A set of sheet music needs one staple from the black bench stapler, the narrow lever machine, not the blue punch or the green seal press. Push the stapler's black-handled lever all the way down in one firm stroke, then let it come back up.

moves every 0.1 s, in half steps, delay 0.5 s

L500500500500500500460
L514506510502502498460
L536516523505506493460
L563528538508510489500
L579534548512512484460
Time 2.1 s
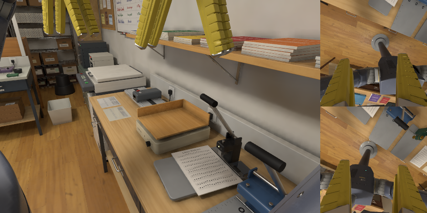C524 R512511330500600500580500441110e564485270 L452508369500600500581500441110e383488405

L588538553513512482460
L588538557515514481460
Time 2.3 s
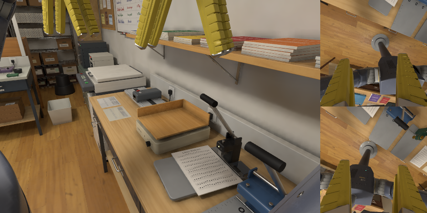C524 R512511330500600500580500441110e564485270 L452508369500600500581500441110e383488405

L590538556515514479460
L590538554513514480468
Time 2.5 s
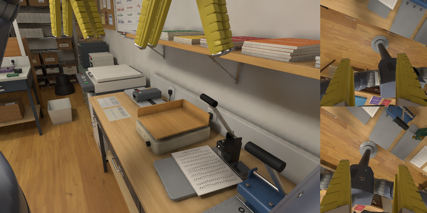C524 R512511330500600500580500441110e564485270 L456510372503600502579499439103e385488406

L588540555513514480500
L590540554513514482500
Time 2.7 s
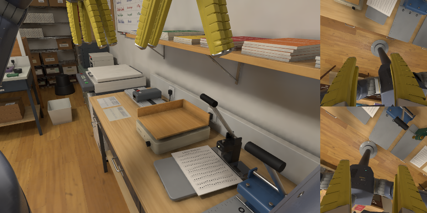C524 R512511330500600500580500441110e564485270 L465514378509599506576497435079e389491408

L590540554515514479500
L590540554515514479500
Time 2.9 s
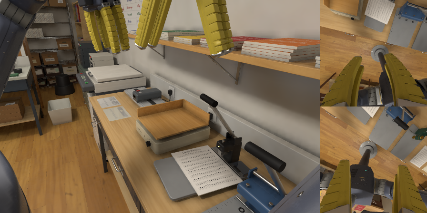C524 R512511330500600500580500441110e564485270 L474518384515598510572496431051e393493411

L588542555513514480500e539552528
L590542554513514482500e539554528
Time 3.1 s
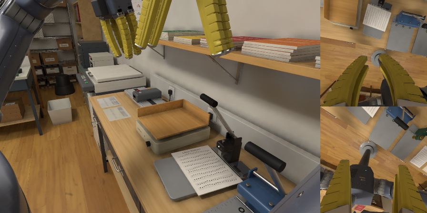C524 R512511330500600500580500441110e564485270 L483522389522597513569494427027e397497414

L590542554515514479500e538554524
L590542552515512479500e536554523
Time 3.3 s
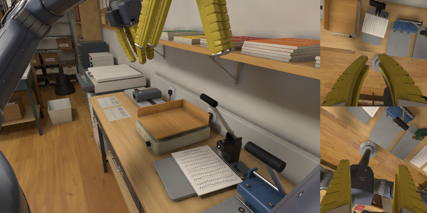C524 R512511330500600500580500441110e564485270 L493526395529594517564494424027e401501416

L589544550513514480500
L589546550513514480500
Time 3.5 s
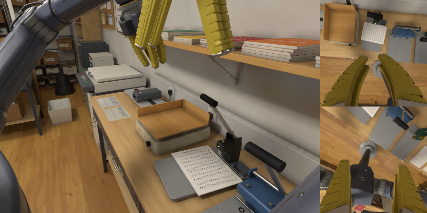C524 R512511330500600500580500441110e564485270 L502530400536591520560494420027e405505419

L587546551515514479500
L587548549515514481500
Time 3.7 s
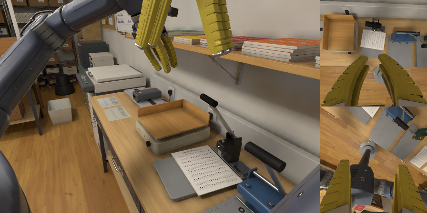C524 R512511330500600500580500441110e564485270 L511535406542588521556494417027e409510422

L589550546513514482500
L588552544513512480500
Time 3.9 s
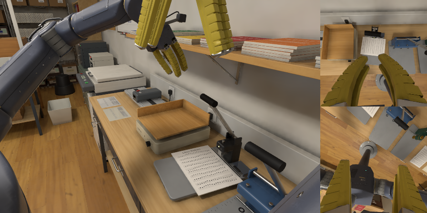C524 R512511330500600500580500441110e564485270 L522540412550583524550494414027e415518425

L577550536513512482500
L561544529512510484500
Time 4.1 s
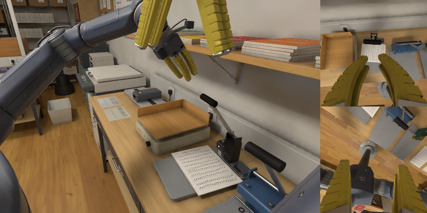C524 R512511330500600500580500441110e564485270 L529544416555580524547495412027e417521426

L539530518508506489500e517546505
L517514507
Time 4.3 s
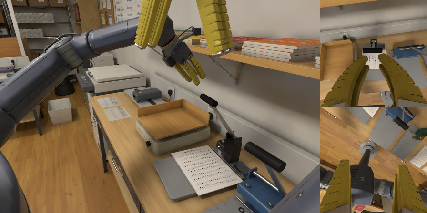C524 R512511330500600500580500441110e564485270 L538549421561575525542497409027e421527427

hold
hold
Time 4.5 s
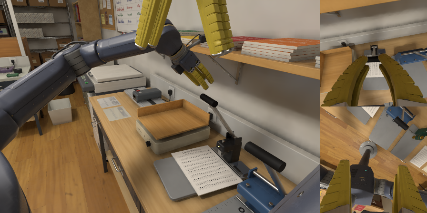C524 R512511330500600500580500441110e564485270 L547554426567570525537498407027e425534428

L505504503
L526520512
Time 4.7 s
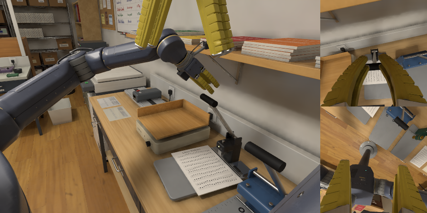C524 R512511330500600500580500441110e564485270 L553559428571566525534500406027e428539429

L547540517
L547556517
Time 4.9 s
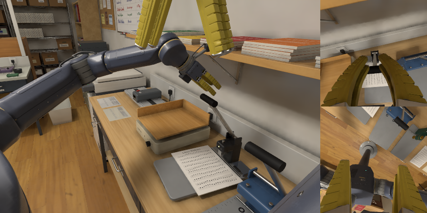C524 R512511330500600500580500441110e564485270 L554559429572565526534500406027e429542429

L528556510
L494550499e487516508
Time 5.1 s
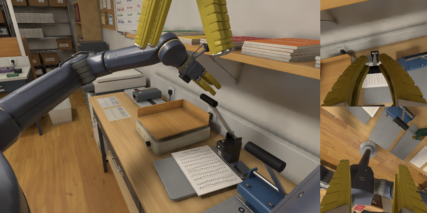C524 R512511330500600500580500441110e564485270 L554559429572564526534500406027e429543429

L466546487e462508514
L446560482e445520521
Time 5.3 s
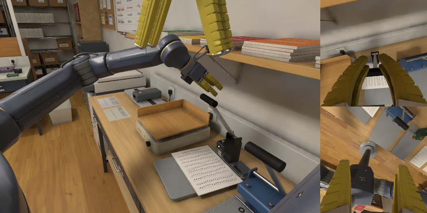C524 R512511330500600500580500441110e564485270 L557562430572565526534500406027e431543429

L438574480
L438586480
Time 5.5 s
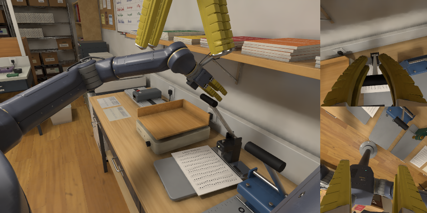C524 R513511330500600500580500441110e564485270 L562568432572565526534500406027e435547428

L442594481
L446604482
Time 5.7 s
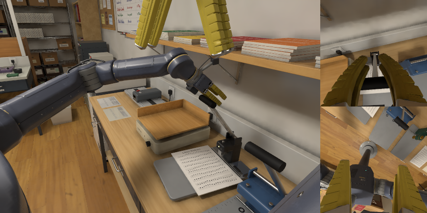C524 R512511330500600500580500441110e564485270 L561572431572564526534500406027e435549428

L455608485
L464610490
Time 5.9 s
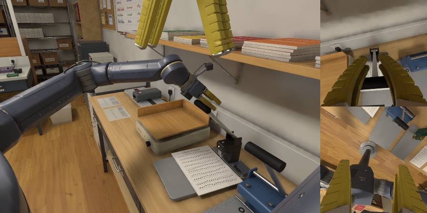C524 R512511330500600500580500441110e564485270 L555578429572564526534500406027e430550430

L472610492
L481602495
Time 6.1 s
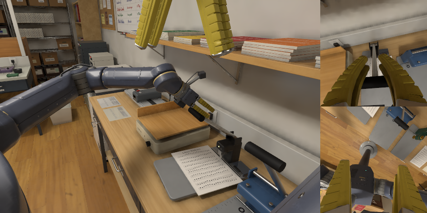C524 R512511330500600500580500441110e564485270 L549585427572564526534500406027e424554432

L488590498
L492576499
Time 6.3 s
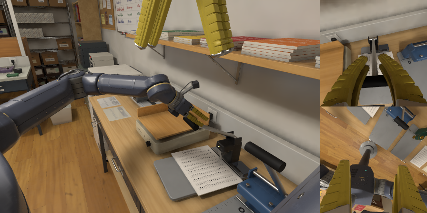C524 R512511330500600500580500441110e564485270 L544594425572564526534500406027e419558434

L496562501
L496546501
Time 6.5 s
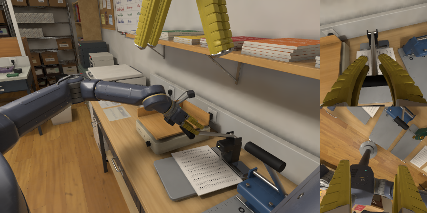C524 R512511330500600500580500441110e564485270 L540603424572564526534500406027e416564434

hold
hold
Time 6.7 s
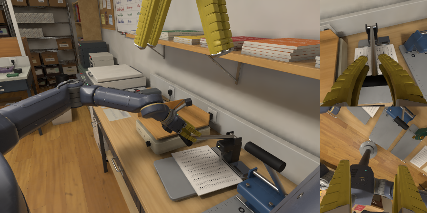C524 R512511330500600500580500441110e564485270 L539610423572565526534500406027e415568434

L498514502
L503488504
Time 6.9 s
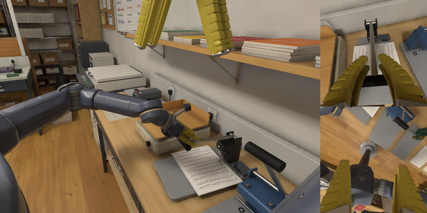C524 R512511330500600500580500441110e564485270 L538614423572565525534500406027e414572434

L509456505502500498500e504482501
L515436508
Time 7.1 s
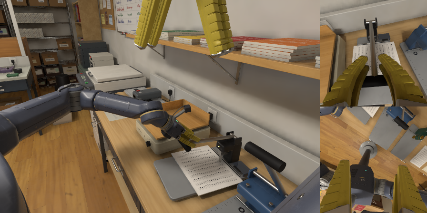C524 R512511330500600500580500441110e564485270 L539615423572565525534500406027e414573434

L524428510
L530424511
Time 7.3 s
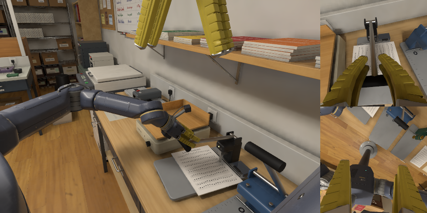C524 R512511330500600500580500441110e564485270 L539615423572565525533500406027e414572434

L537426514
L543424517
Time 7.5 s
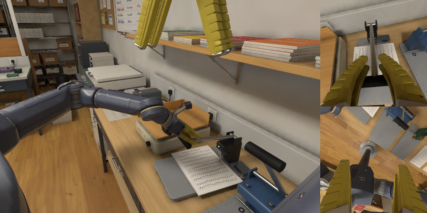C524 R512511330500600500580500441110e564485270 L539610423572565525534500406027e414570434

L550428520
L554432520
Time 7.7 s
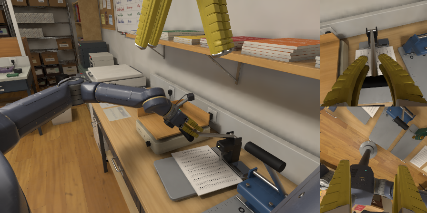C524 R512511330500600500580500441110e564485270 L542601424572565525533500406027e416566434

L552442520
L545450517
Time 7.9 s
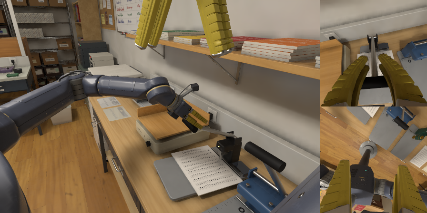C524 R512511330500600500580500441110e564485270 L546592426572565525533499406027e419560434

L530452511
L513446504502500498540
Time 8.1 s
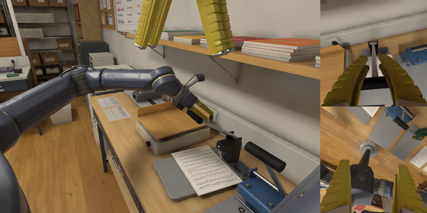C524 R512511330500600500580500441110e564485270 L551584428572565525533499406027e423555432

L481440493502500500540e488470500
L455438485500500500540
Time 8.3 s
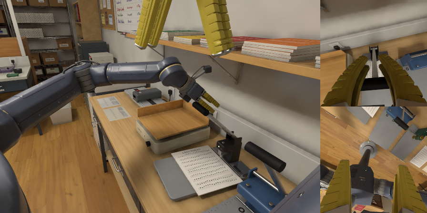C524 R512511330500600500580500441110e564485270 L557577430572565525533499406027e428550431

L434446478498500502540
L421456476499500504540
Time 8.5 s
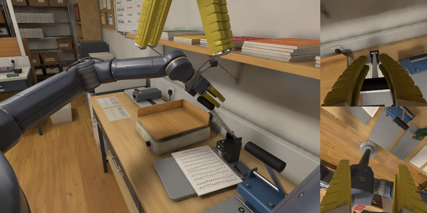C524 R512511330500600500580500441110e564485270 L561572431572565525534500406027e433547429

L414466480499500504540
L415476489497502507540
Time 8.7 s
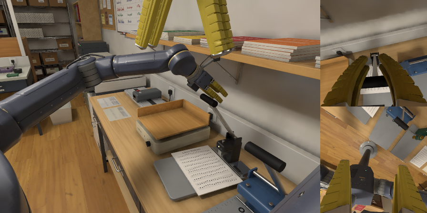C524 R512511330500600500580500441110e564485270 L562567432572565526534500406027e435544427

L427486498497502507540
L445492499499500504529
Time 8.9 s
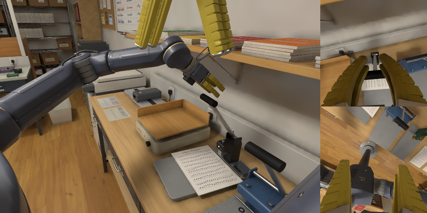C524 R512511330500600500580500441110e564485270 L556561430572565526534500406035e432541428

L471496499
hold
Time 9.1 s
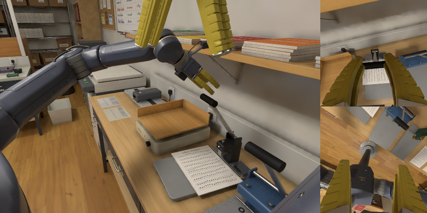C524 R512511330500600500580500441110e564485270 L548556427571566526534500406061e425537429

L500500500
hold
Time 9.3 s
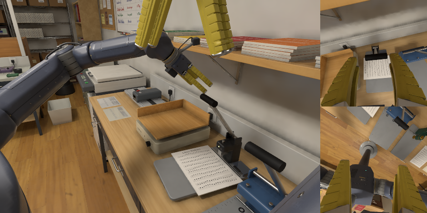C524 R512511330500600500580500441110e564485270 L539554426570567525533500406088e418535430

hold
hold
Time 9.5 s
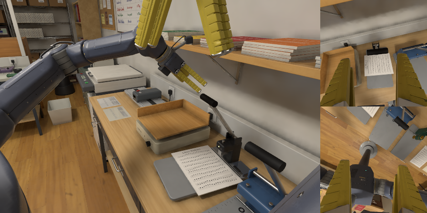C524 R512511330500600500580500441110e564485270 L534553426569568525534500406110e412534431

hold
hold
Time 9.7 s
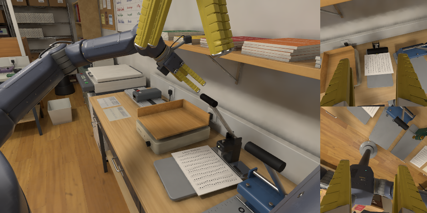C524 R512511330500600500580500441110e564485270 L534553426569568525534500406110e411533431

hold
hold
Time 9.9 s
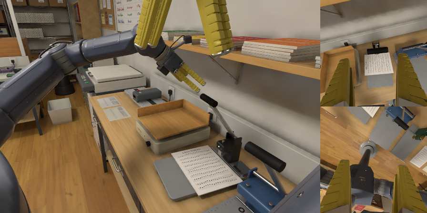C524 R512511330500600500580500441110e564485270 L534553426569568525534500406110e411533431

hold
hold
